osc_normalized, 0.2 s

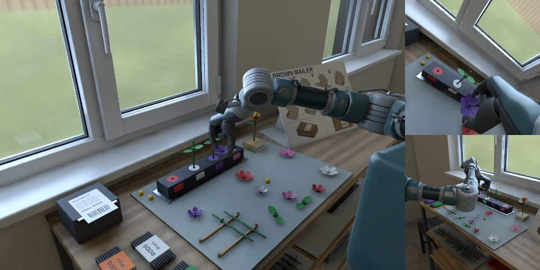R 600 1 939, 0 0 -100, 97 25 0, 26, tips 15 18 124, 15 75 125, 7 44 66, -10 41 59, -21 40 54. Base. Camera -43 375 1329, 82 -40 -42, -45 -89 -3

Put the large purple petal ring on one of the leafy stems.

[0.208, -0.044, 0.153, 0.003, 0.006, 0.022, 0.77, 0.000, 0.000, 0.000, 0.000, 0.000, 0.000, 0.000, 0.000, 0.000, 0.000, 0.000, 0.000, 0.000, 0.000, 0.000, 0.000, 0.000, 0.000]
